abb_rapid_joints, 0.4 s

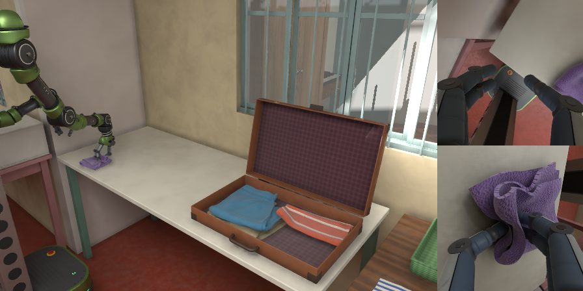R joints -25 25 50 -5 -65 -154, 498 -5 800, -49 0 -87, -87 -1 49, 6, tips 0 -9 141, 12 13 144, -12 14 144. L joints -1 -13 121 24 -87 122, 407 196 943, 0 18 -98, 50 -85 -15, 39, tips 0 29 145, 12 -27 147, -12 -28 147. Torso joints 739. Base. Camera -509 -1820 1699, 69 61 -39, 66 -75 -2
T_ROB_R: MoveAbsJ [-24.9,24.6,50.2,-4.9,-64.8,-154.0], vmax, fine, tool0;
T_ROB_R: g_MoveTo 5.7;
T_ROB_R: Set_thumb [0.0,-9.1,140.7];
T_ROB_R: Set_index [11.5,13.3,144.2];
T_ROB_R: Set_middle [-11.5,14.1,144.5];
T_ROB_L: MoveAbsJ [-0.9,-13.2,120.6,24.1,-86.6,122.2], vmax, fine, tool0;
T_ROB_L: g_MoveTo 39.3;
T_ROB_L: Set_thumb [0.0,28.9,145.4];
T_ROB_L: Set_index [11.5,-27.2,146.8];
T_ROB_L: Set_middle [-11.5,-27.8,146.8];
Set_torso [738.8];
Set_base [0.0,0.0,0.0];

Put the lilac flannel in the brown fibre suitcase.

T_ROB_R: MoveAbsJ [-25.1,23.5,52.9,-5.1,-66.2,-153.7], vmax, fine, tool0;
T_ROB_R: g_MoveTo 0.0;
T_ROB_R: Set_thumb [0.0,11.5,128.6];
T_ROB_R: Set_index [11.5,-6.7,134.9];
T_ROB_R: Set_middle [-11.5,-6.6,134.9];
T_ROB_L: g_MoveTo 39.5;
T_ROB_L: Set_thumb [0.0,29.5,145.4];
T_ROB_L: Set_index [11.5,-27.4,146.8];
T_ROB_L: Set_middle [-11.5,-27.1,146.7];
